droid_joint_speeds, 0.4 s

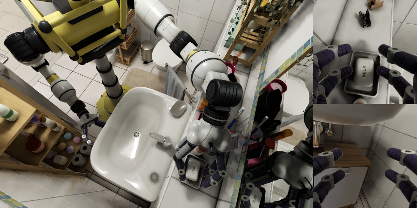R joints -44 5 -3 119 26 13 50, 469 -355 673, 100 0 -7, 2 -96 27, 103, tips 29 -65 235, 29 64 234, -29 64 234, -29 -64 234. L joints 85 -2 -41 47 -117 78 -108, 1023 -98 1201, 40 -57 -72, -82 -57 0, 61, tips 29 43 234, 29 -43 234, -29 -43 234, -29 44 234. Torso joints 628. Camera 949 -242 1902, -33 29 -90, 64 77 1

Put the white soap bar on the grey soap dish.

[0.00, 0.00, 0.00, 0.00, 0.00, 0.00, 0.00, 0.48, 0.000, 0.000, 0.000, 0.000, 0.000, 0.000, 0.000, 0.000, 0.000, 0.000, 0.000, 0.000, -0.04, 0.02, -0.02, 0.11, -0.01, 0.02, 0.07, 0.73, 0.000, -0.006, 0.000, 0.000, 0.010, -0.001, 0.000, 0.010, -0.001, 0.000, -0.008, 0.000, 0.000]
